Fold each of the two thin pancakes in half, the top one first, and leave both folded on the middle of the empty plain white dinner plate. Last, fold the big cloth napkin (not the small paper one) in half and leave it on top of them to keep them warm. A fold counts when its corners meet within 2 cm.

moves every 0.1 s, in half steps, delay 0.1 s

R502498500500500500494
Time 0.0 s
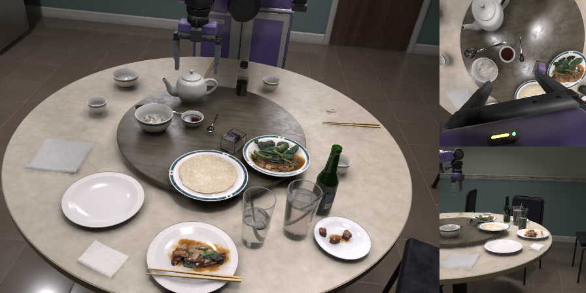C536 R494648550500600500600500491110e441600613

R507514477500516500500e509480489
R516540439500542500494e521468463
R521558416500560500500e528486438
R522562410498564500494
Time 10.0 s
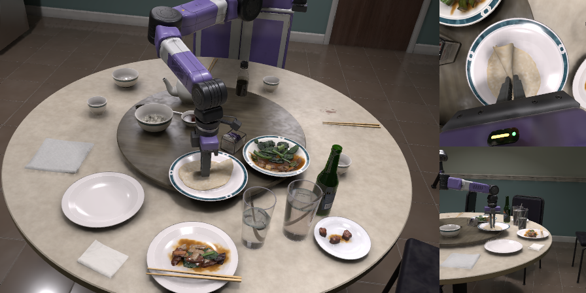C536 R505705493500600500520500402007e468621568

hold
hold
R500496502500500500519
R500494502500500500540
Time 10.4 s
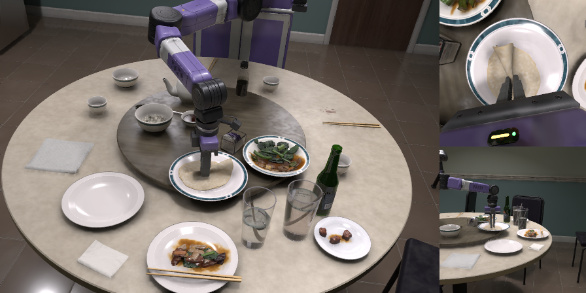C536 R505704493500600500520500402007e468621568

R502494502500500500540
R504494501500500500540
R506494501500500500526
R504494501
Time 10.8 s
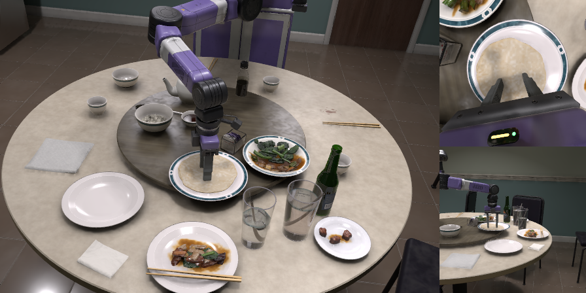C536 R506704493500600500520500402062e468621568

hold
hold
hold
hold
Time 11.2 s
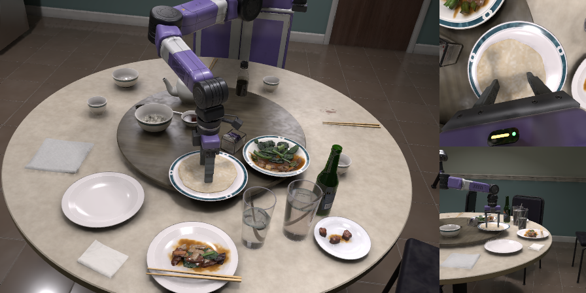C536 R506703493500600500520500402073e468620568

hold
R503500506500500500503
R503502510
R501504508
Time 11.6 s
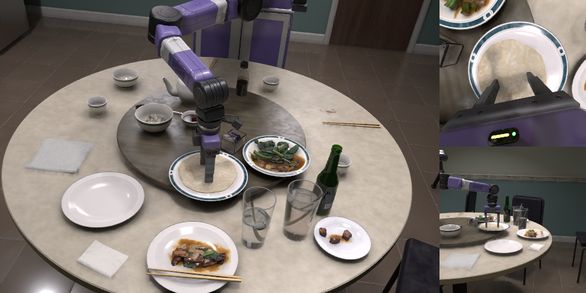C536 R506704494500600500520500402076e468621568

R501506504
hold
R500502502500500500494
R500504502
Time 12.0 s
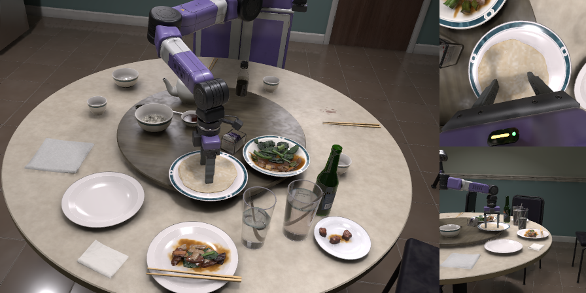C536 R506705494500600500520500402075e467621568

R500504502500500500487
hold
R498502502500500500490
R500502502500500500490
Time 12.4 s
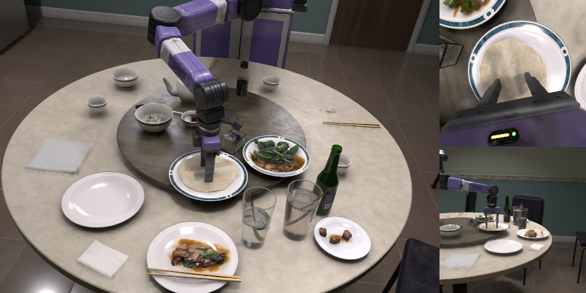C536 R506705494500600500520500402054e467621568

R500502502500500500503
hold
hold
hold
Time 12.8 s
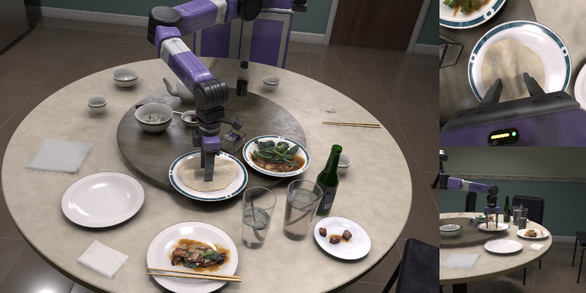C536 R506705494500600500520500402056e467621568

hold
R500502502500500500490
R498502502500500500490
R500502502500500500490
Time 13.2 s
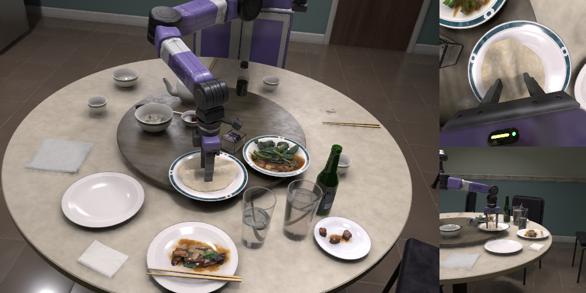C536 R506705494500600500520500402053e467621568

R502502502500500500490
R502502502500500500490
R502500502500500500490
R500498502500500500490
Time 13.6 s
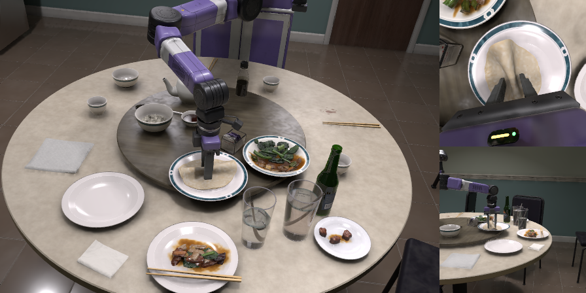C536 R506705494500600500520500402037e467621568

R500498502500500500490
R500496502500500500490
R500494502500500500490
R500494502500500500491
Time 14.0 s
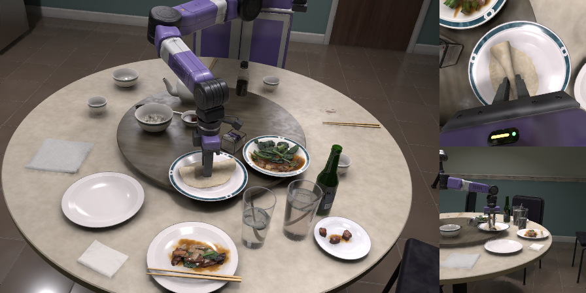C536 R506705494500600500520500402018e467621568

R500496502500500500491
R500496502500500500495
hold
hold
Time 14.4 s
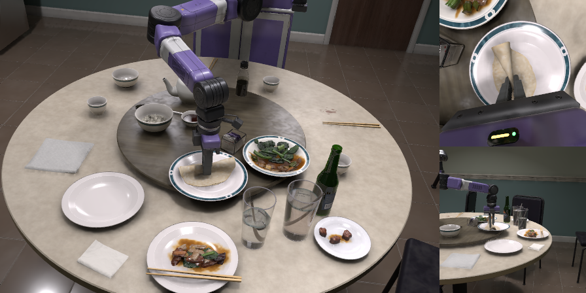C536 R506704494500600500520500402008e467621569

hold
R502488500
R502478500
R500466502
